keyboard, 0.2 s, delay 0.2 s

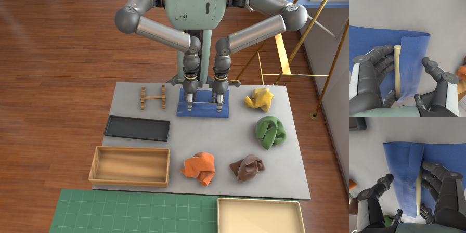R 39 1056 754, -2 94 -33, 7 33 94, 60, tips 0 -40 145, 23 38 147, 0 38 147, -23 37 147. L 180 1057 745, 0 94 -35, -7 -35 -94, 59, tips 0 40 145, 23 -37 147, 0 -37 147, -23 -37 147. Base. Camera 1870, -3 84 54, 100 4 0

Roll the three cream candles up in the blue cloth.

R> a1 s6 L> a1 s5
